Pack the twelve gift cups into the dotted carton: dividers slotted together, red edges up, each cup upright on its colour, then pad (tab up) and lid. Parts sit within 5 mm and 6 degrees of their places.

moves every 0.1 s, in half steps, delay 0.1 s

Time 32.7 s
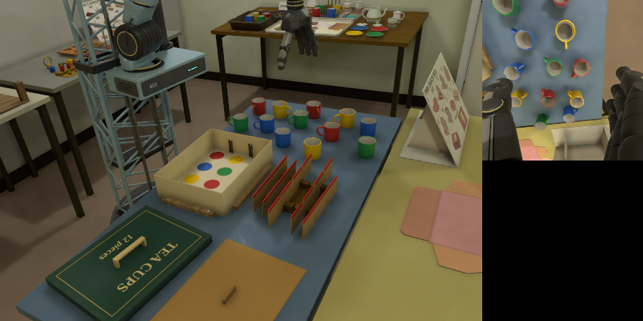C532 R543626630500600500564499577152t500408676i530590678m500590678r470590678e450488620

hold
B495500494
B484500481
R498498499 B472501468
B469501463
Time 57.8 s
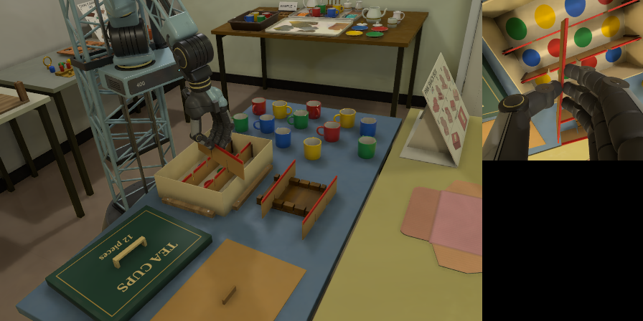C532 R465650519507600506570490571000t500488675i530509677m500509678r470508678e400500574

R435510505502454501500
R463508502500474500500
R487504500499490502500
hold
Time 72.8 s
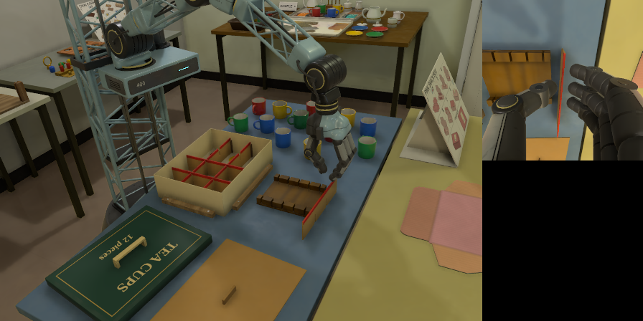C532 R554666496507600495585491447017t500479676i530519678m500519678r470519678e472549572

R498498499499500497500
hold
R498504495500500500500t500502500i500498500m500499500r500498500
R486510480t500501500i500499500m500501500r500499500
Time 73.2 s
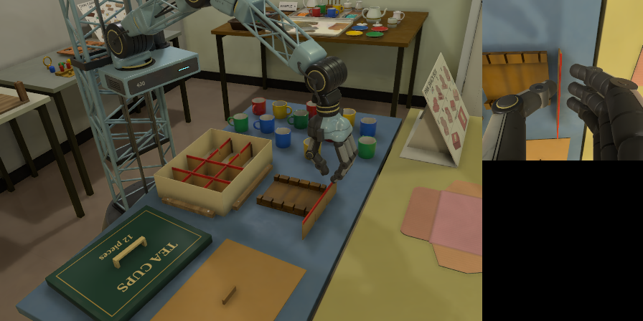C532 R554666495508600495584490447016t500479676i530519678m500519678r470519678e472549572

R475522462t500505498i500498499m500498499r500497499
R470532452t500502500i500499500m500499500r500498500
R473538457501500498500t500501500m500501500r500499500
R484538473t500504499i500498500m500499500r500498500
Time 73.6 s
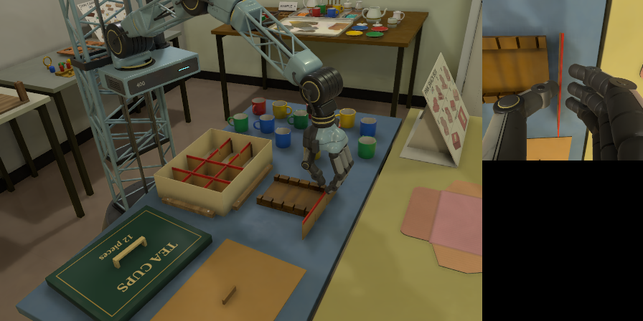C532 R548673487508600495584490447013t500482676i530517678m500518677r470516678e470555566

R491536488t500501500i500499500m500500501r500499500
R498526499t500504500i500496500m500496500r500496500
R500510500i500496500m500496500r500495500
Rt500504500i500496500m500495500r500495500
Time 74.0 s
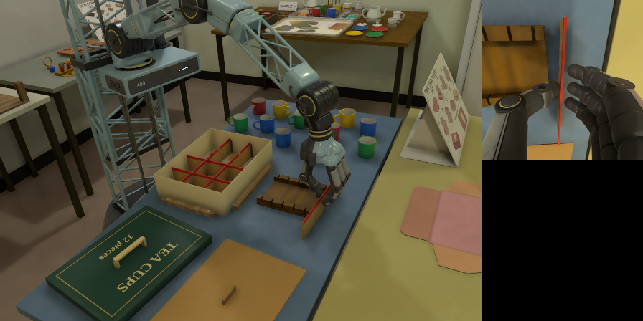C532 R547678485509599495584490447007t500485675i530514678m500516678r470513678e470558564

Rt500504500i500496500m500496500r500495500
Rt500504500i500496500m500496500r500495500
Rt500499500i500499500m500495500r500499500
Ri500501500
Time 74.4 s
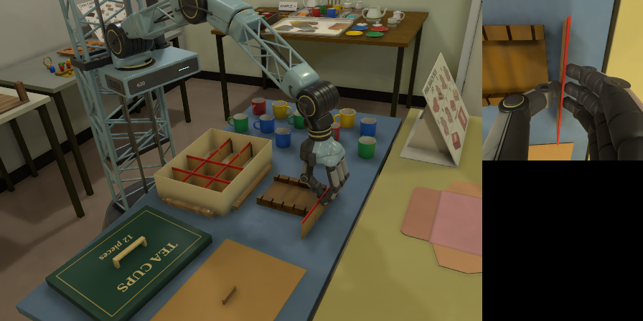C532 R547678485509599495584490447001t500487676i530511678m500511678r470510679e470558564

R500502500t500501500i500499500m500499500r500498499
Rt500508497i500496499m500499499r500495498
Rt500514494i500493497m500496497r500492497
R499490502t500518492i500491496m500493497r500490496
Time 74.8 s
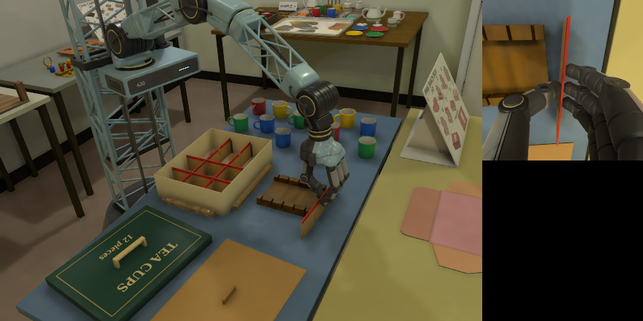C532 R547678485509599495584490447000t500488675i530511678m500510678r470509678e470558564

R499470502i500491496
R500442500m500493497
R500418500t500515493
R494408506500510500500
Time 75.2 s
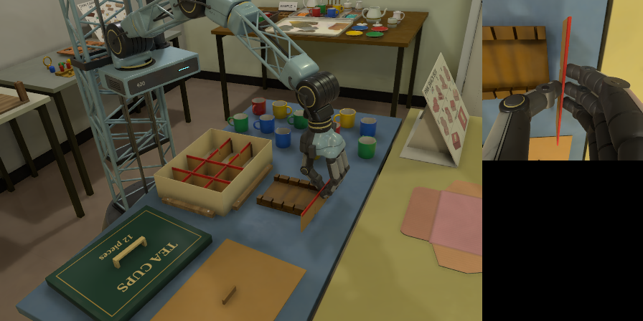C532 R547667485509599495584490447000t500489675i530510678m500510677r470509678e468552566

R481408519500530500500
R463426538500542500500
R444454557500546500500
R429478569499546502500
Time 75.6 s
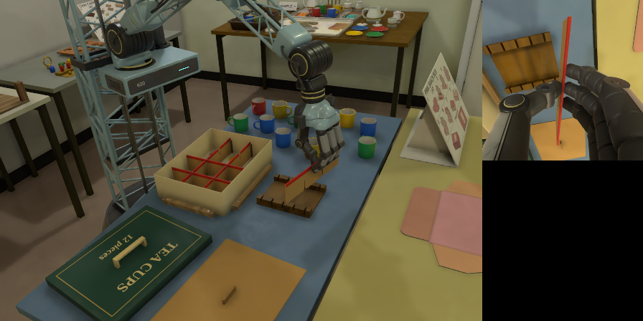C532 R540652493508599492567489427000t500489675i530510678m500510677r470509678e464533576

R426492574501546503500
R426498574502546501500e489432568
R426500574502546501500e489438568
R427500574501546503500
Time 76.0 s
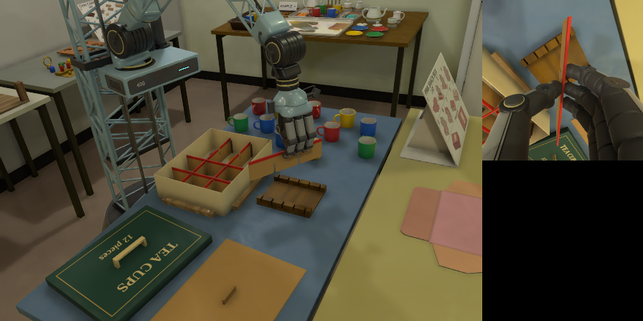C532 R524651509505599490538489408000t500489675i530510678m500510677r470509678e461517591

R426500574501546503500
R426502574501546503500
R426500574502546501500
R427500574502546501500
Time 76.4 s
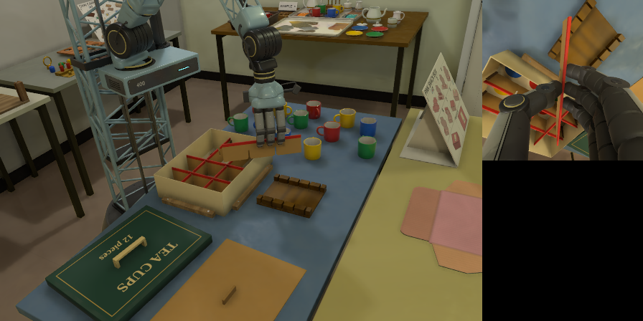C532 R507651525502599490504490401000t500489675i530510678m500510677r470509678e457506604

R427500574501546503500
R429502575501546503500
R429502575501546503500
R432506567501542503500
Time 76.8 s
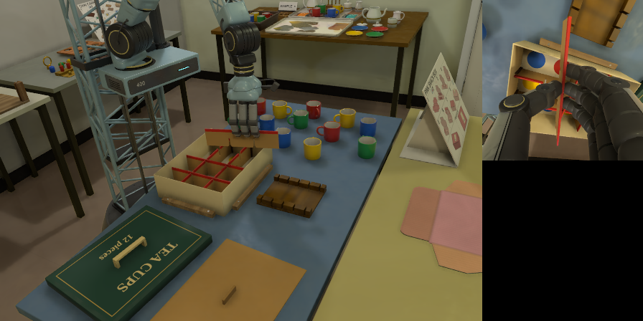C532 R491651541498600490470490405000t500489675i530510678m500510677r470509678e452498616

R442512556499536502500
R461512539501526503500
R483506517502512501500
hold
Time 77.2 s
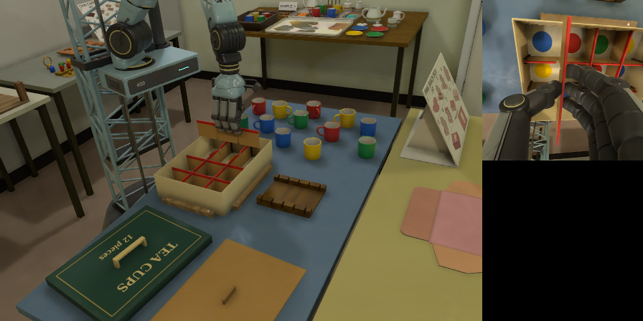C532 R482653549496600491452490413000t500489675i530510678m500510677r470509678e450495622

hold
hold
R504504501502496507500
R504508501504492512500
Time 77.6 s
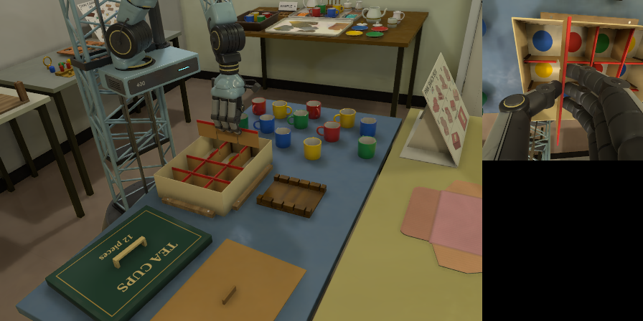C532 R483653549494599492453490412000t500489675i530510678m500510677r470509678e451496622

R506516500505494510500
R503518499504498506500
R501514496
R505510498498500499500
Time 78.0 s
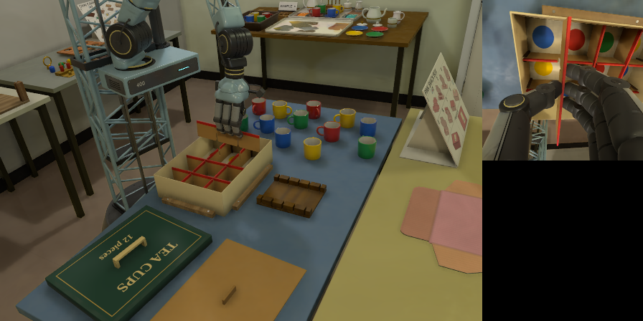C532 R483657549489599494456490411000t500489675i530510678m500510677r470509678e456500620

R503508499496500494500
R497512503496500492500
R493516502496500492500
R495520502498500495500
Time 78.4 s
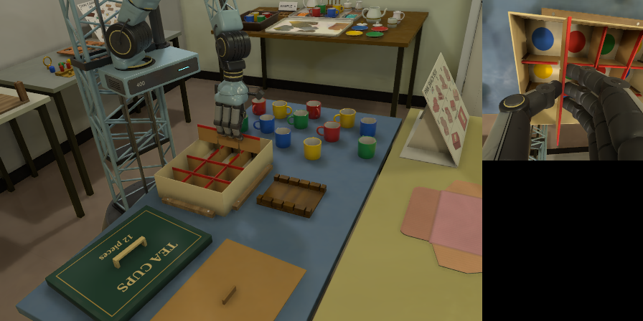C532 R483659549493599492456490411000t500489675i530510678m500510677r470508678e455499619

R495528502
R497536501
R500540500
R500540500
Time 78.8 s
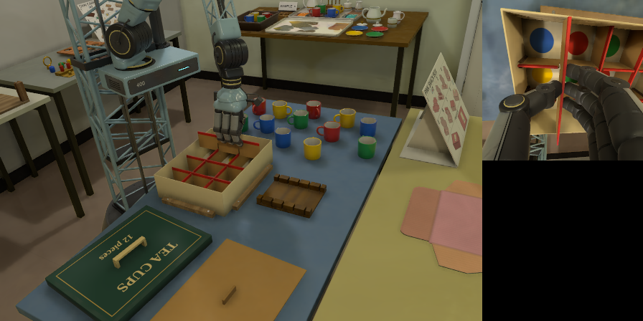C532 R483666550494599491456490411000t500489675i530510678m500510677r470509678e458502616

R498538499r500489495
R497534501
R498530499
R498532499
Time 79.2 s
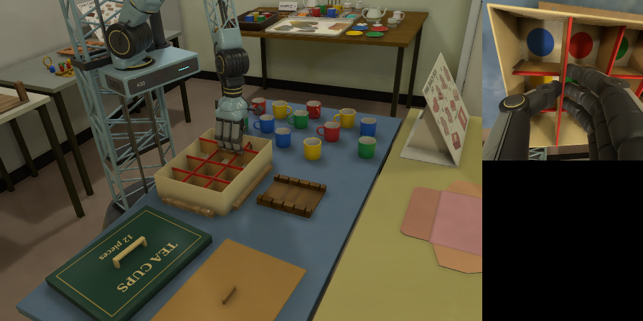C532 R483673550494599491455490411000t500489675i530511678m500510677r470508677e461506612

R499528502
R499520502
hold
R500506500
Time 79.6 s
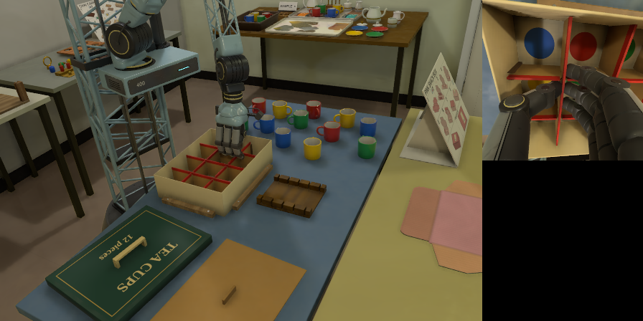C532 R483677550494599491455490411000t500489675i530511678m500510677r470508678e463508610

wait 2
R500502500500500500500t500508497i500495498m500497499r500495498
Rt500501500i500499500m500499500r500499500
R500500500t500499500i500501500m500501500r500501500
hold
R500498500t500499500i500501500m500501500r500501500
R500496500i500501500m500501500
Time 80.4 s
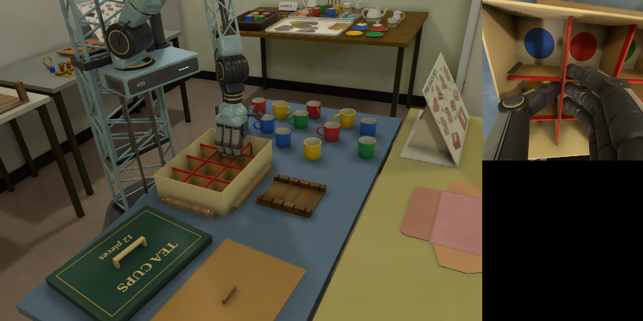C532 R483677550495599491455490411001t500487676i530512678m500511678r470510678e463508610

R500490500t500495500i500505500m500505500r500505500
R500478500t500491500i500507500m500507500r500509500
R500454500t500492500i500505500
R500434500t500496500r500505500
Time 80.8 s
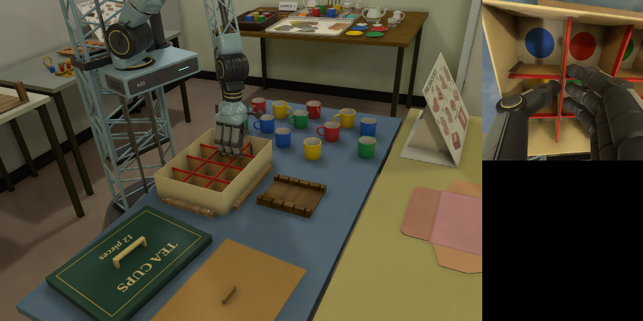C532 R483673550494599491455490411012t500481676i530517678m500516678r470516678e460505613

R500430500
R500440500
R500466500
hold
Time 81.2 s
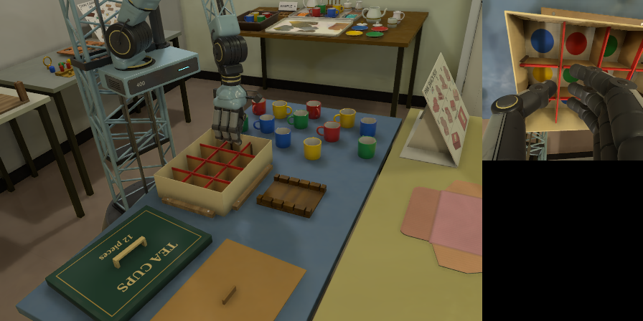C532 R483660550495599491455490411016t500479676i530519678m500519678r470519678e454499619

hold
hold
Rt500499500i500501500m500501500r500501500
Rt500490504i500515504m500511504r500515504
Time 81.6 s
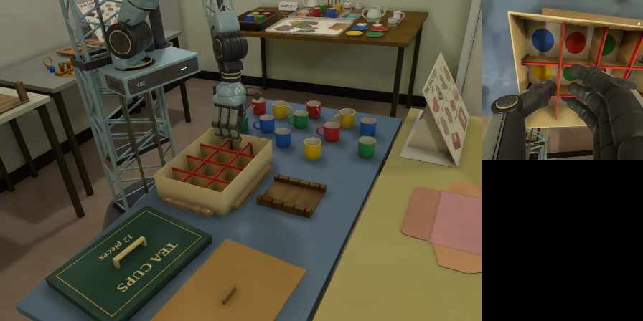C532 R483660550494599491455490411017t500479676i530519678m500519678r470519678e454499619

Rt500467508i500548506m500534507r500548506
Rt500444504i500579494m500553504r500579494
Rt500440496i500584477m500553497r500584477
Rt500456493i500557475m500540493r500557475
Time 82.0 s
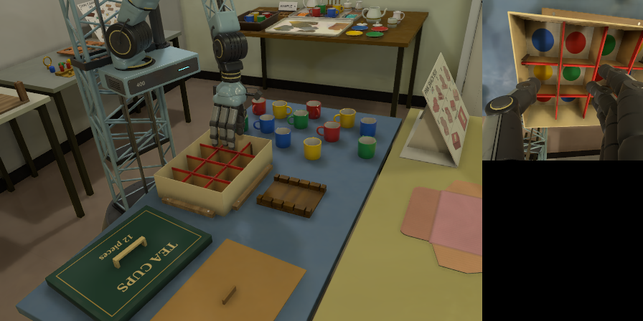C532 R483660550494599491455490411114t500431683i530594677m500568684r470595677e454499619

Rt500477494
Rt500489496i500512490m500510497r500511491
Rt500496498i500506495r500505495
R502498501t500499499m500499500
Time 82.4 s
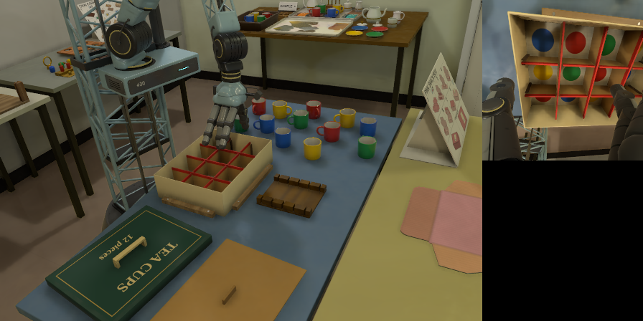C532 R483660550494599491455490411152t500409677i530623658m500590678r470623659e454499619

R514498513500498500500t500504499m500495500
R531500532t500507500m500491500
R547500548498496499500t500509499m500490499
R555500555498494499500t500510499m500490499
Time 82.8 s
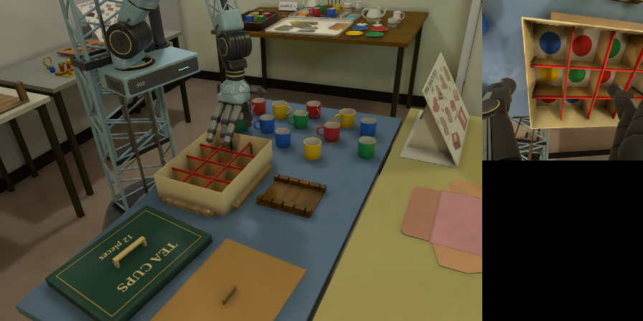C532 R489659556495599491457489410141t500416676i530625657m500580678r470624657e456499623

R558500558497492501500t500509500m500490500
R558500558499492502500t500508500m500490500
R557500560500494500500t500507500m500489500
R557500560500494500500t500506499m500489500
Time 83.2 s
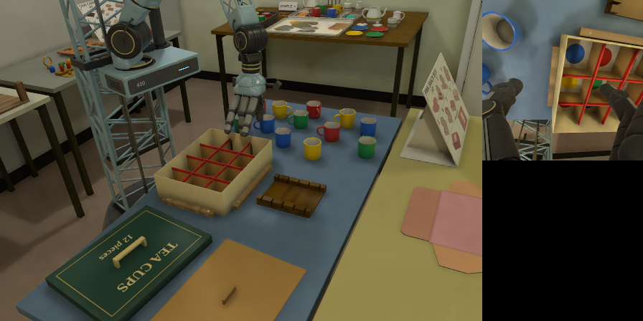C532 R501659569495599489462488408118t500426676i530625657m500567678r470624657e460500633

R560500559498492499500t500507499m500489500
R560500559498492499500t500507499m500489500
R555500560500494500500t500508500m500489500
R558500558500494500500t500509500m500489500
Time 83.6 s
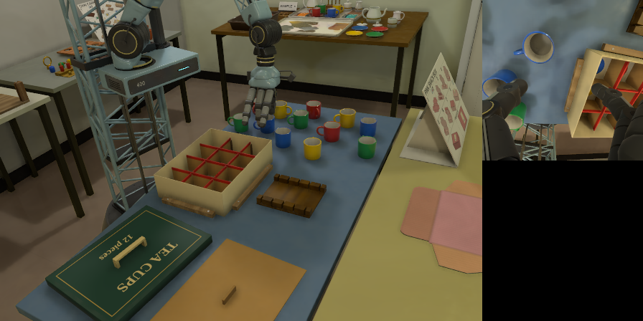C532 R514659582495599488467487407097t500434676i530625657m500554678r470624657e464502642

R560500559498494499500t500509500m500488500
R558500558498492499500t500510500m500488500
R555500560500492500500t500510500m500488500
R558500558501494498500t500509500m500488500
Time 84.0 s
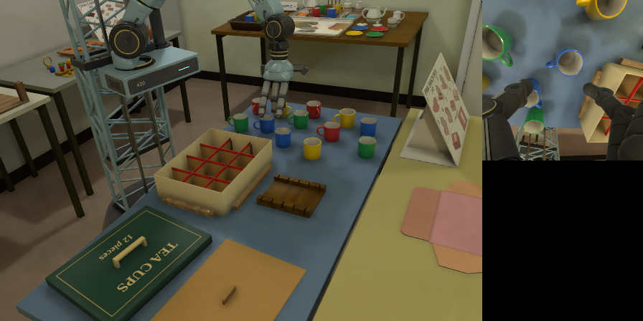C532 R527659595495599487472486405073t500444676i530625657m500540678r470624657e467505650

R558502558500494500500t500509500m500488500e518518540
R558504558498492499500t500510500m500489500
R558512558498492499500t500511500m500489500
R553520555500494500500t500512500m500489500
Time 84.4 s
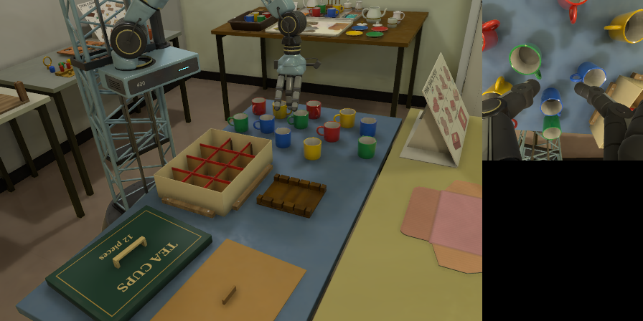C532 R539661608496599486477485404048t500455676i530625657m500526678r470624657e472510659

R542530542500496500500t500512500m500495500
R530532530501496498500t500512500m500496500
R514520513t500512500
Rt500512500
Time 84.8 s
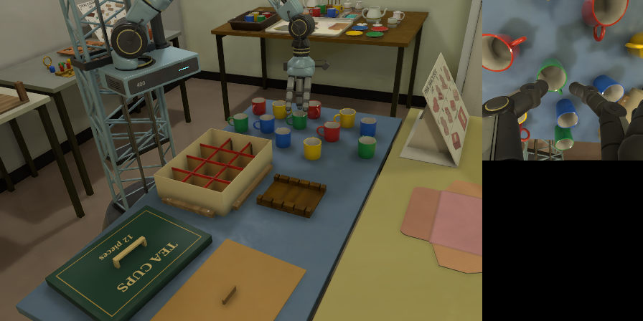C532 R546667614497599485479485403028t500469676i530625657m500520678r470624657e477515662

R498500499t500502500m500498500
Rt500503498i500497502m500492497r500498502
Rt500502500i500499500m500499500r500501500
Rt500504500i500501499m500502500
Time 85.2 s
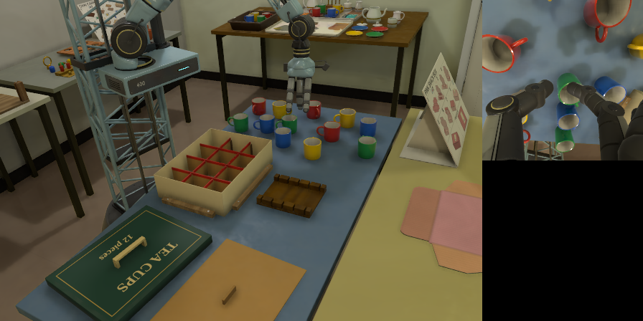C532 R546667614497599486479485403017t500474675i530622658m500515677r470624657e477515662

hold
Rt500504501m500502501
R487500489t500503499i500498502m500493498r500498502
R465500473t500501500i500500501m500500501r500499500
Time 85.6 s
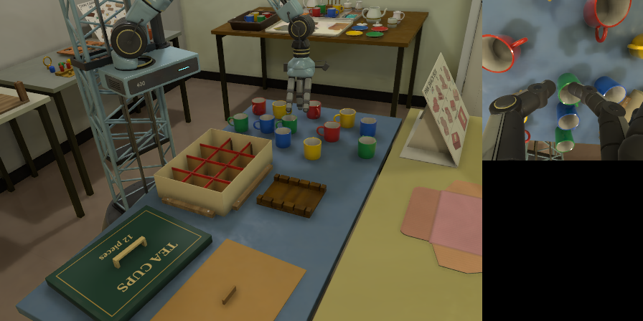C532 R545667614497599486479485403016t500478676i530625657m500517678r470625657e476514661

R448498461498498499500t500501500
R443498457m500504501r500501499
R456498468m500502500r500503497
R478500484r500503497
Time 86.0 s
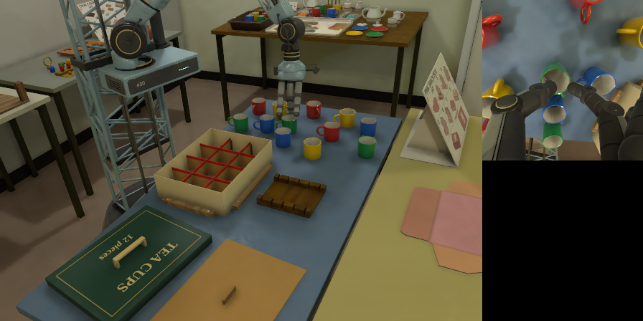C532 R534666605498599485480485403016t500479676i530624658m500518678r470621660e473510657

Ri500501499r500504496
Rr500503497
Rr500503497
R500512494r500504496
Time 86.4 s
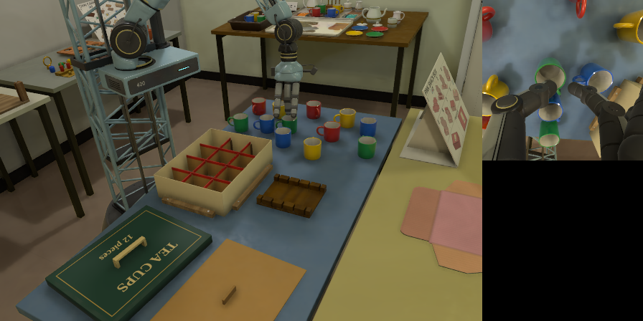C532 R534666605497599485480485403017t500479676i530623658m500519678r470620661e472510657

R498534487501502503500t500504499i500501499m500494498r500504496
R497548484t500501500m500499500r500505495
R500546489t500502499m500497499
R501530498t500507497i500499500m500490496r500503497
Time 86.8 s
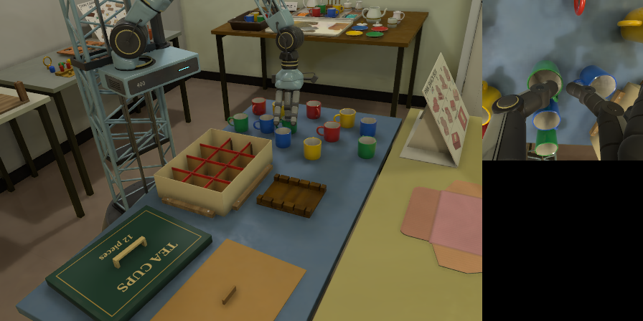C532 R534675603496599486479485403012t500481675i530622659m500516677r470619662e478515654

R500514500t500502501i500502498m500499501r500506495
R498504499t500502501m500499502
Rt500501502m500506503
Rt500504501
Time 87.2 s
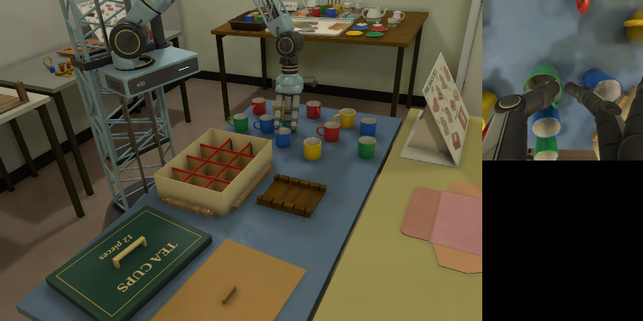C532 R533677603496599485479485403007t500484676i530621660m500514678r470624658e479516653

R500500500t500504500m500503500
Rt500505500
Rt500503499m500495498
Rt500510496i500501499m500482493r500497502
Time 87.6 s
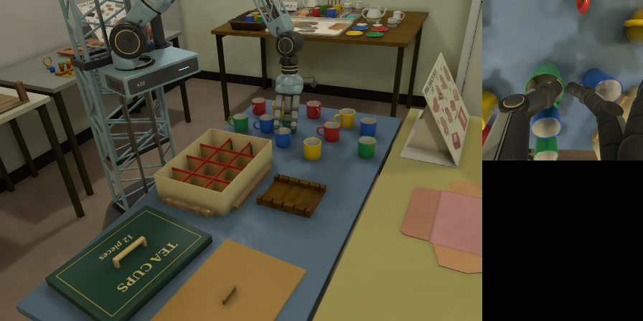C532 R534677603496599485479485403004t500488676i530621660m500516678r470625657e479516653

Rt500502500i500503497m500499500r500499500
R500488500t500503499m500497499
R500468500t500512495i500501499m500484493r500496503
R500442500t500520489i500497502m500471484r500495505
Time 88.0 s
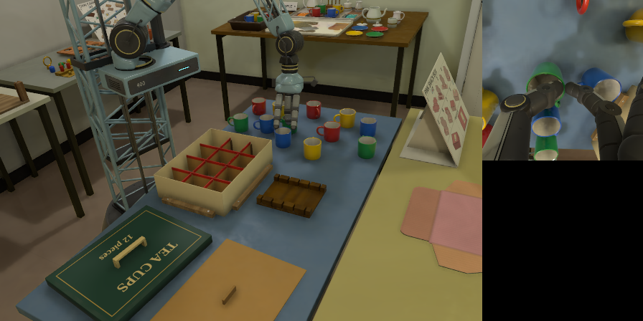C532 R534674603496599485479485403000t500490675i530620661m500512677r470622658e477514654

R500418500500496500500t500521488i500494505m500469483r500493506
R496410499500480500500t500522488i500493505m500469483r500492506
R492416493500456500500t500521489i500495503r500492506
R485434478500440500500i500496503r500492505
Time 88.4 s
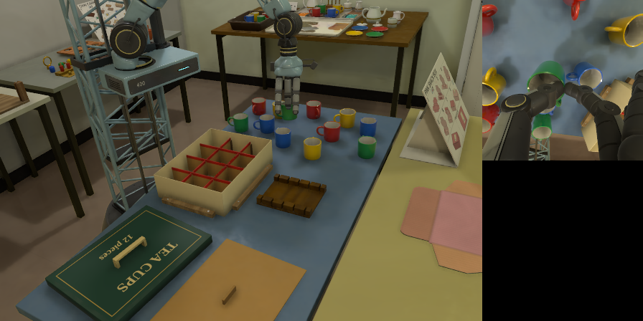C532 R533656602499599485495485401000t500491675i530611668m500511676r470613666e465503653

R472452458502436501500i500494504r500492505
R463470447501438503500i500494504r500492505
R460484444500440500500i500498501r500492505
R462492446500444500500i500499500r500492505
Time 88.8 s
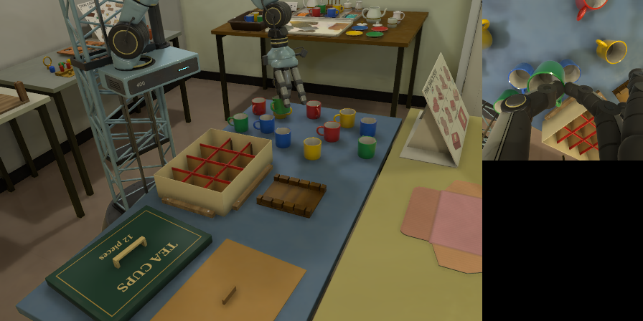C532 R526649592506599486541485410000t500491675i530605672m500511676r470604672e454495640

R463496447502448501500i500499500r500493504
R465500450502448501500i500496502
R467500450502450501500i500495503r500498501
R466498452500452500500
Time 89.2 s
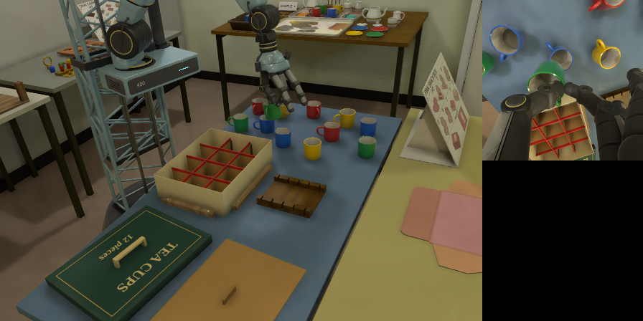C532 R519649581510599490572485433000t500491675i530602673m500511676r470597676e446492626

R468498453500452500500e475496457
R468498453502452501500e481498468
R468500453502452501500e481500464
R468500451500452500500
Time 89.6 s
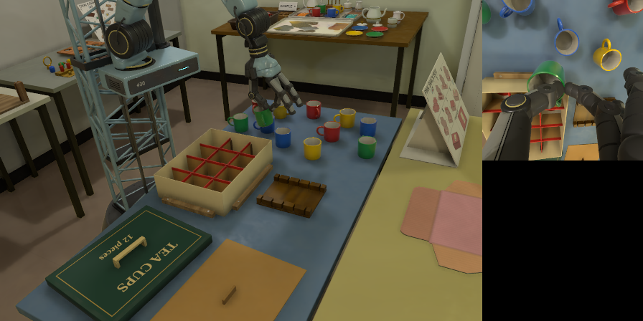C532 R512649571513599494592486463000t500491675i530600675m500511676r470597676e441492618

R466498452500452500500
R468498453500452500500
R467500450500450500500
R465500448502448501500
